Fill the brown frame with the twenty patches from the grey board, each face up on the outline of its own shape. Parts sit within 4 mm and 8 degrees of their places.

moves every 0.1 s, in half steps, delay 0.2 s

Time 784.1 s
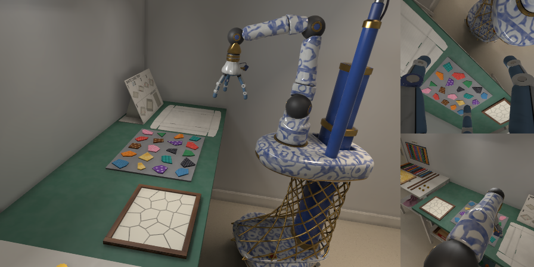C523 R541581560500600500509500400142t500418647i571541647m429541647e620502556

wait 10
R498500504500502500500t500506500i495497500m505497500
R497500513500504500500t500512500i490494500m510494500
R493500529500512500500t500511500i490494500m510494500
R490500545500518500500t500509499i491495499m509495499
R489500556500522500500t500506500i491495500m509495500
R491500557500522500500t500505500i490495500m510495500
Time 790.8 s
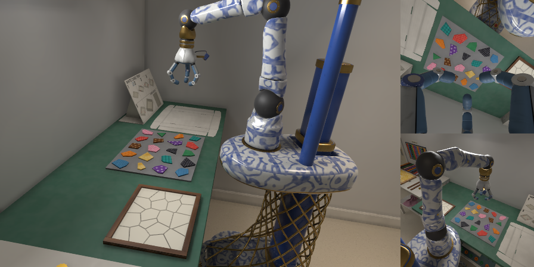C523 R489569534500600500485500401048t500468633i528516633m472516633e562488502

R468560524500506500500
R463574531498506501500
R459584532498506501500
R459588532501506502500
R460592533501506502500
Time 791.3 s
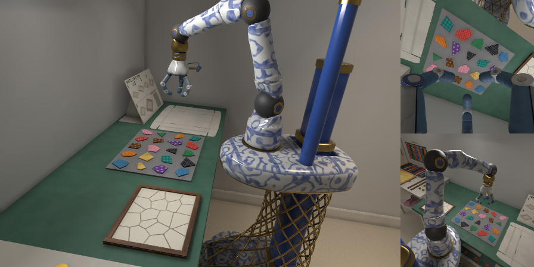C523 R482584541501600499480499402048t500468633i528516633m472516633e544493494

R462596532500506503500e412552511
R459602532500506503500
R458606530501506502500
R460610531501506502500
R462610529500506503500e433572532
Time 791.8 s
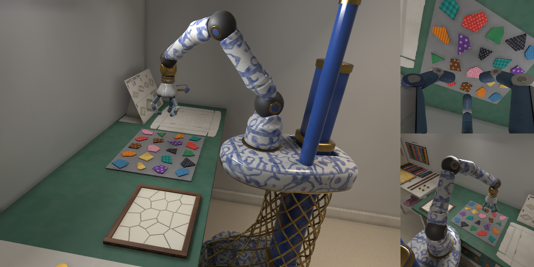C523 R470611550501600500475500403048t500468633i528516633m472516633e518507495

R465602527500506503500e443572529
R470590523500506503500
R477568516
R483548511501502502500
R491526505501502502500
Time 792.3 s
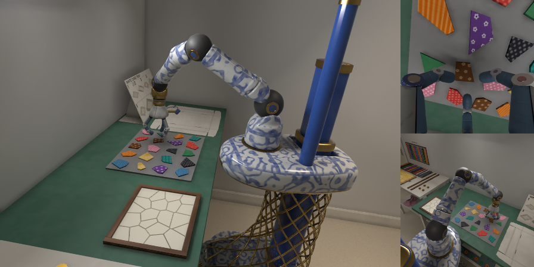C523 R461638558501600499470500405048t500468633i528516633m472516633e501527504

R494510500
R497502500
hold
R500500500
hold
hold
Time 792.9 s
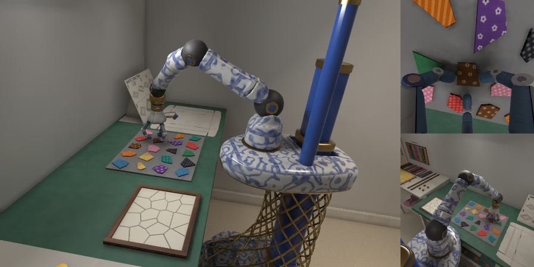C523 R459644559500600500469500405048t500468633i528516633m472516633e498532507

R507506502
R513512503
R510514502500498500500
R504512502
R500510500
hold
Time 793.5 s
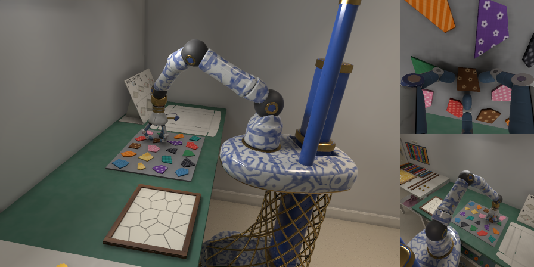C523 R461646559500600500469500405048t500468633i528516633m472516633e498532508

hold
R500502500t500502501i497499500m503499500
Rt500504501i496497500m504497500
Ri496497500m504497500
Rt500502500i496497500m504497500
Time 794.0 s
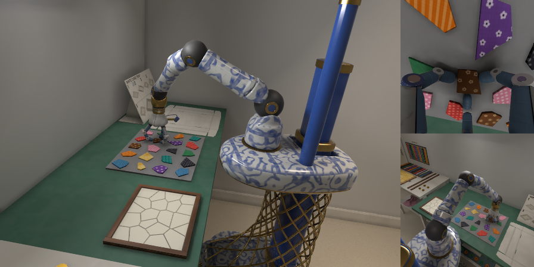C523 R461647559500600500470500405047t500469632i527516633m473516633e497533508

Rt500502500i499500500m501500500
Rt500504499i496498498m503499498
R502504499t500505498i495497497m505498497
hold
Rt500505498i494496497m505497498
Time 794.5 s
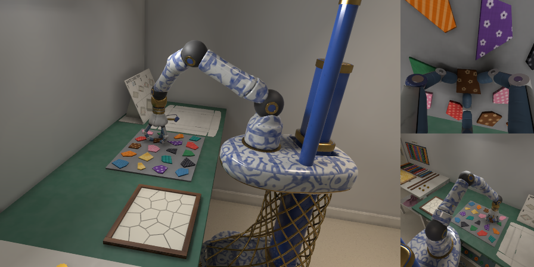C523 R461647559500600500470500405040t500472633i524514633m476514633e497533508

hold
hold
R500498497
R500492497
R499480493
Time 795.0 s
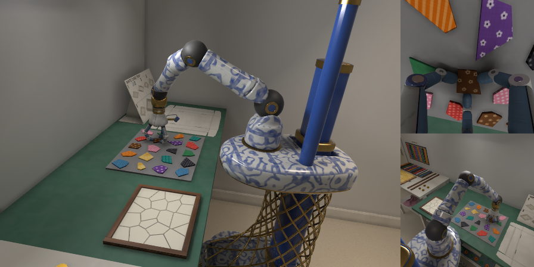C523 R461647559500600500470501405040t500472633i524514633m476514632e497533508

R500470484500496500500
R498474457500490500500e510476465
R498482429500482500500e513474450
R495486400500476500500e518470441
R495488382500472500500e523470431
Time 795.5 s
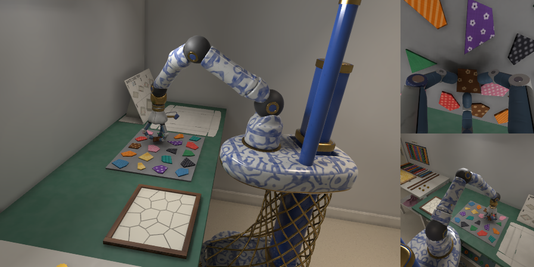C523 R461642552500600500475500403040t500472633i524515633m476513632e499528504

R494490372500470500500e525474430
R495492369499470498500e527478433
R495494369499470498500i495495497e527484436
R496496370500468500500e527490436
R493496370500468500500e527494438
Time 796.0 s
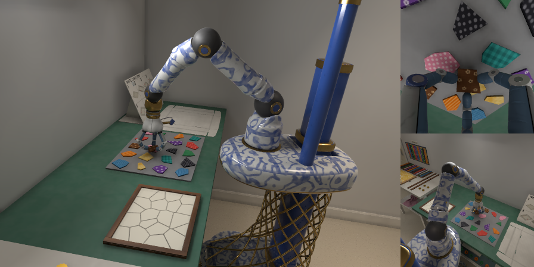C523 R459639518500600500502500400040t500472633i524515633m476513632e506521485

R495498369499470498500e525500443
R496500370499470498500e522504445
R494502372498468501500e520510446
R495506369498468501500e518516446
R496506370500470500500e516520447
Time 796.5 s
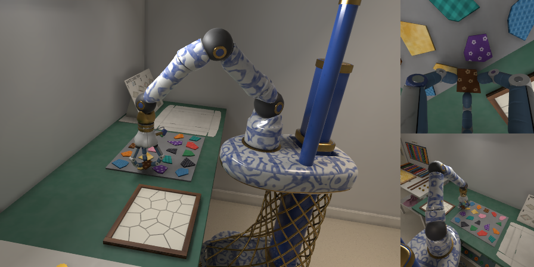C523 R457638482500600501532500405040t500472633i524514633m477513632e514520468

R494506372499470498500e513526450
R494506372497470500500e511532451
R494508372498470501500
R496508370498470501500
R496508373498470501500i495494496m504498498
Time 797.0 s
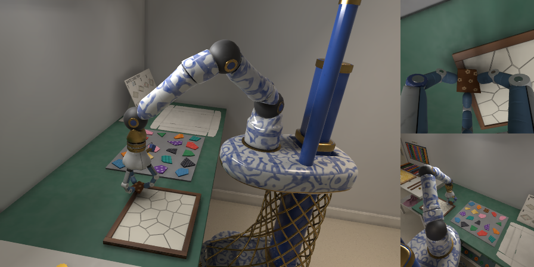C523 R455640445500600500559500419040t500472633i524514633m477513632e518526453

R494508377498470501500
R494506390497472500500e499556464
R496504404497476500500
R496502427498484501500
R496502451498490501500
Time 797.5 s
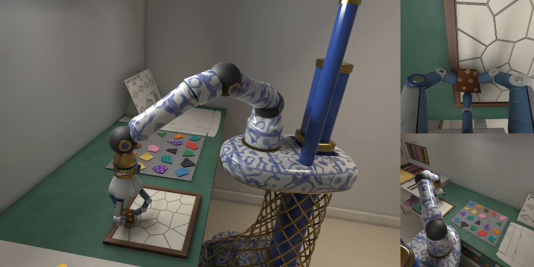C523 R454642411500600501579500439040t500472633i525514633m477514632e519540442

R498502473498494501500
R499500490498496501500
R499500498
R497500500
Rt500506497i495494497m503498499
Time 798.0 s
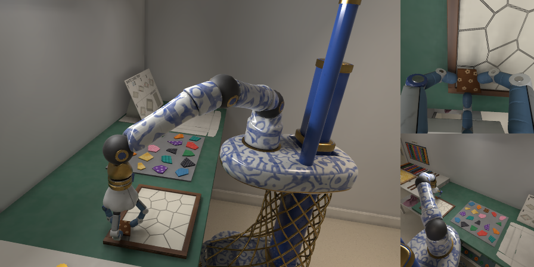C523 R453643401500600500584500446040t500472633i525514633m477514632e518548439

hold
hold
R499504498500502500500
R495510497499504498500
R495512497
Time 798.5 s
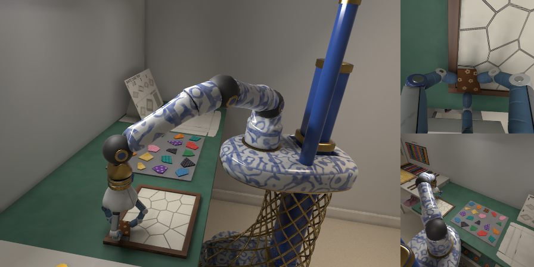C523 R453643401500600500584500445040t500472633i525514633m477513632e518548439

R497510500
R500506500
R500504500
hold
hold
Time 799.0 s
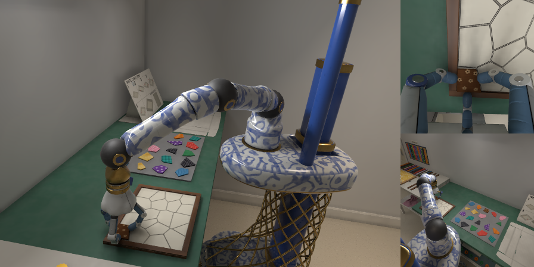C523 R452646401500600500583500444040t500472633i525514633m477513632e517551439

Rt500503499i497497499m501499500
Rt500500501i499500500m500499500
R500496500t500499500i501500500m499501500
R500490500t500498500i502501500m498501500
R501478507501504502500t500497500i503501500m497502500
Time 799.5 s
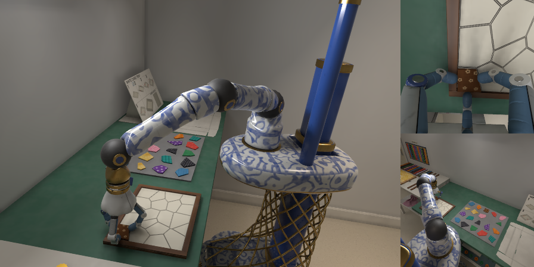C523 R452646401500600500583500444040t500472633i525514633m477513633e517551439

R501466517503512500500t500496500i503502500m496502500
R503470544502532499500
R503478576500552500500i501501500
R506482604500572500500e517438517
R507486624502586499500e517444520
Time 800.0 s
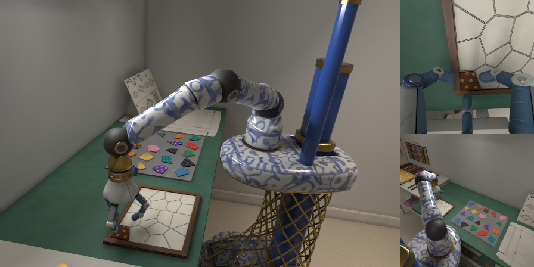C523 R452639408500600500571500430048t500468633i528516633m473516633e519544440

R508490634503592497500e511452525
R506492638503594497500e503460526
R506494638502596499500e498470525
R506496638502596499500e493478526
R506500638503594497500e486488527
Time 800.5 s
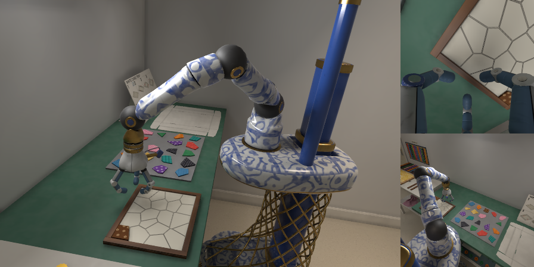C523 R455636444500600500495500400049t500467633i529516633m473516633e522529447

R506504638503594497500e479496528
R506508638502594499500e472504529
R505508637502594499500e466510531
R506510635502594499500e460516536
R506512635502594499500e457522542
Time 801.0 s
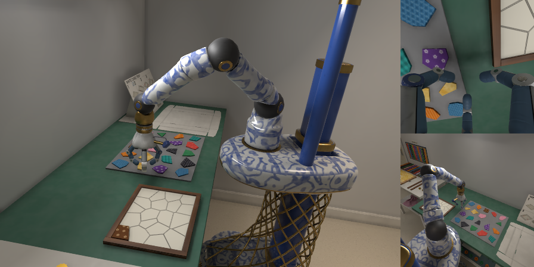C523 R457637483500600500417499445049t500467633i529516633m473516633e517525455

R506512635502592499500e453528547
R507510633502590499500e451532551
R506510620502582499500e456532550
R505510603502570499500e463530549
R503508578500552500500e472524539
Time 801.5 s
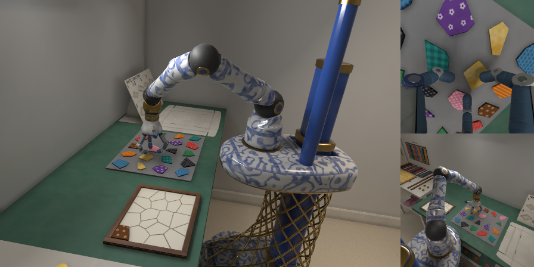C523 R459640520500600500405500530049t500467633i529516633m473516633e505532468

R504504554500536500500
R502502530502520499500
R500500513501508502500
R500500503501504502500
R500500500
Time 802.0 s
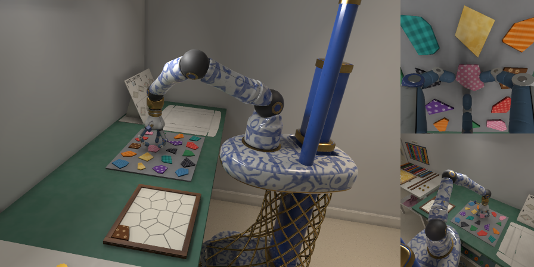C523 R460641536500600500423500564049t500467633i529516633m473516633e498538477

R500500500
hold
hold
R499506498t500497505i504503507m495503507
R496512498500502500500t500496506
R497514500
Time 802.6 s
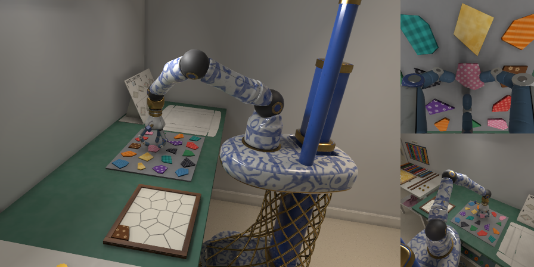C523 R460642536500600500424500565049t500467633i529516633m472516633e498537478

R500514500
R500510500
hold
R500502500
Rt500498501
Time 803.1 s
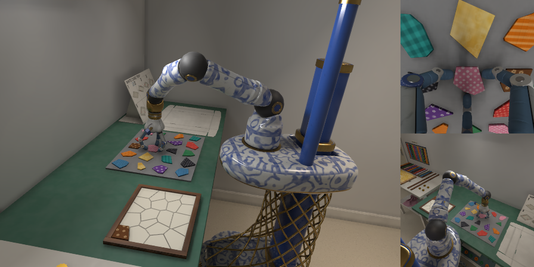C523 R459645536500600500424500565058t500464639i533519640m467519639e497539478

Rm499501501
Ri501500500
R500504500t500502498i498499497m502499497
R500508500t500505493i496498494m504498494
R500510500t500505494i496498494
Ri496498495m504498496
R500502500t500501501i499499500m501500500
Rt500500504i496498500m504498499
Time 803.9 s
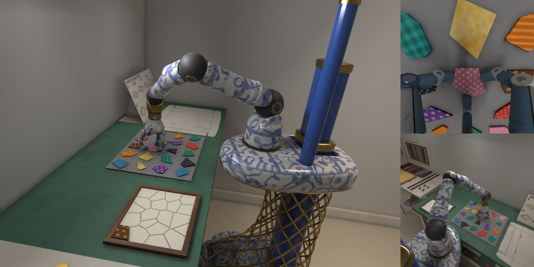C523 R459646536500600500424500565052t500466635i530517635m470517634e496540478

R500500500t500501503i495497500m505497499
R500498500t500502502i494496497m507496497
R499492498t500504499m506497497
R499480493500500500500t500504498
R501470483t500505497i494497497
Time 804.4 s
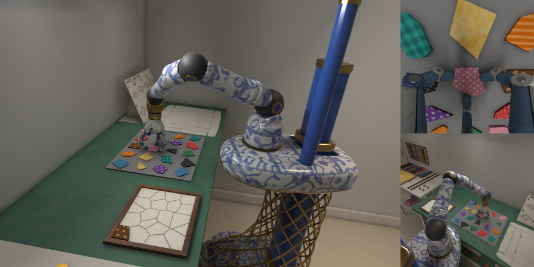C523 R459646536500600500424500565050t500466637i529516635m472515634e496540478

R504474455e522482461
R504482424e529486442
R505486394e540482430
R507490374e549482422
R508492366500498497500e555486420
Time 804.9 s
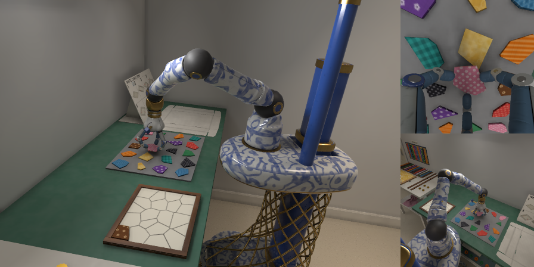C523 R460640526500600500424500566049t500466636i528516634m473515633e501536470

R508492363e559490424
R508496363e559496430
R508498363t500505497i495495497m504497498e558502436
R508502363499498498500e556508443
R508504363e553512448
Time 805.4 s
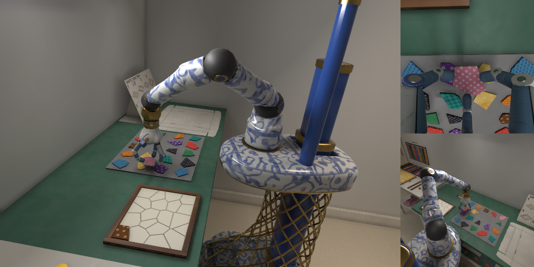C523 R461638489500600500424500565049t500466636i528516634m473515633e517532449

R506504364e548518452
R508506363500498500500m503500499e545522457
R509510365e539526462
R508510366e533532465
R506510367e526538468
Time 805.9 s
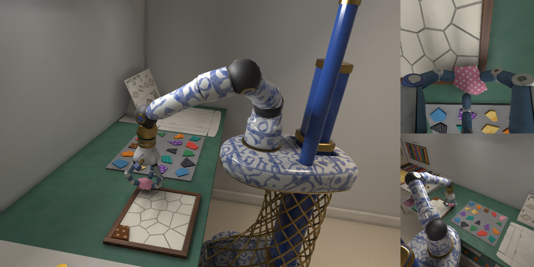C523 R463639451500600501423500564049t500467636i529517634m473514633e532537434

R506510370497498500500e518540475
R506508383
R505508400
R502506425
R502504449
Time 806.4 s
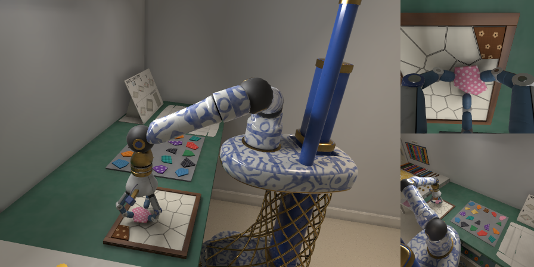C523 R465641414500600500422500563049t500467635i530517634m473515633e539547426

R501502473500500500500
R498500488
hold
hold
hold
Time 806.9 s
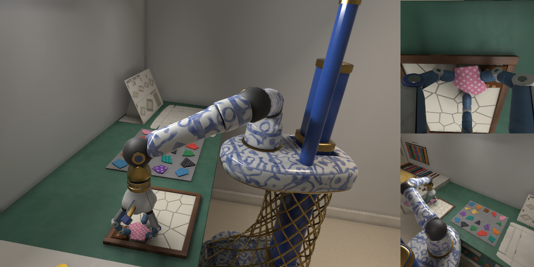C523 R465643401500600501422500563049t500467635i530517634m473515633e538552425

hold
hold
R498502501500510500500
R500504503500520500500
R500506503500516500500
R500506503500508500500
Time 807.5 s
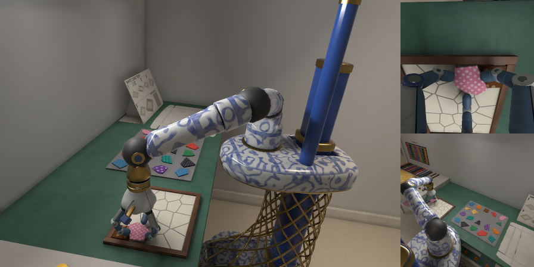C523 R465643401500600500424500565049t500467635i530517634m473515633e538552425

hold
R500502500
hold
hold
hold
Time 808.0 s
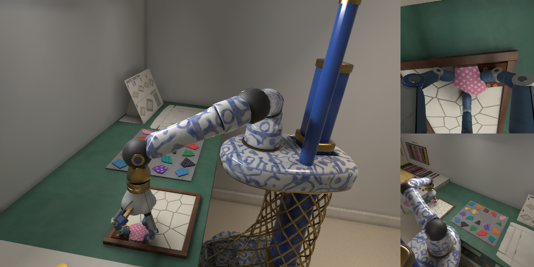C523 R465644401500600500430500571049t500467635i530517634m473515633e538553425

Rt500503499i497497499m501500500
R500498500t500499500i499500500m501500500
R500492500t500499501i501501501m499501500e504500499
R501484502i502501503m498501501e507494499
R502474506500504500500t500497503m496502503e508486501
R503470519500508500500t500499501m496502504e511478501
R504476546500516500500m497502503e515470503
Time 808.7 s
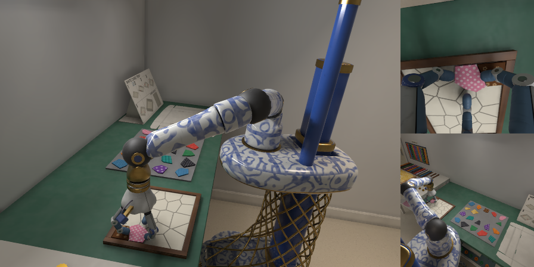C523 R465642401500600500430500571051t500466636i530517635m473515633e538553425

R509482576500526500500e517464504
R513488606502538499500i499500500e518458509
R514490626502546499500t500499500e510458512
R513490637502550499500e502464514
R514492642502550499500e493470516
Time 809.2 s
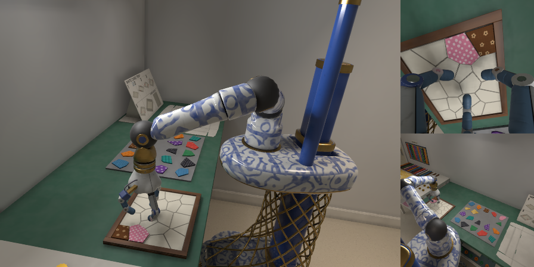C523 R467637418500600499446501584055t500465637i532518637m469517637e542543426

R516494641503550500500e484472521
R516496641504550499500e472482523
R514500642503552497500e462490524
R513502643502552499500e453494529
R514504642502550499500e445498533
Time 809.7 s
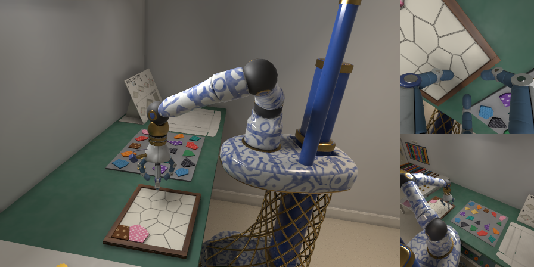C523 R472635457500600499491501600056t500464637i531518637m469517637e539534431

R514506642502550499500e435504541
R514510642503550500500e429510549
R514510642503550500500e425514557
R514510642502550499500e420522567
R516512641502550499500
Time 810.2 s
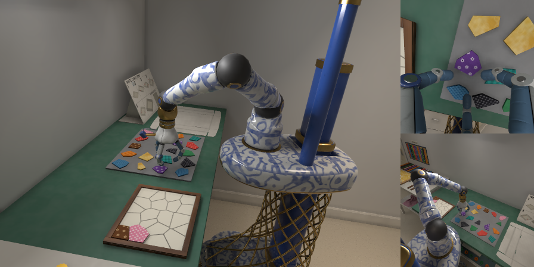C523 R477636496500600499539501592056t500464637i531518637m469517637e523534442

R515514639502550499500
R516512635502548499500e434528592
R513510622503542500500e446530585
R511508603503536500500e459526576
R510506578500528500500e472520563
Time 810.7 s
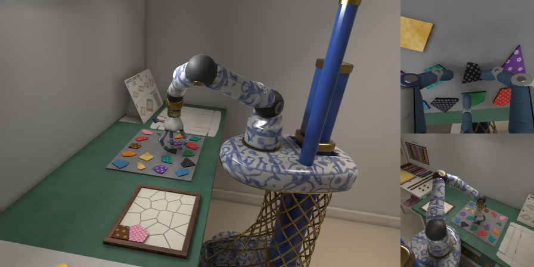C523 R481640535500600499578500563056t500464637i531518637m469517637e501540466

R507504555500520500500
R503502531503512500500
hold
R500500503
R500500500500500500500
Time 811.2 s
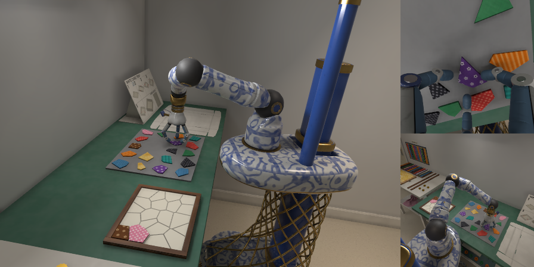C523 R484641555500600499591500542056t500464637i531518637m469517637e494545481

R500500500
hold
hold
R503508500t500503498m501500500
R504518499t500504499i496498499m504498499
R503520497t500501498i498499497m502499497
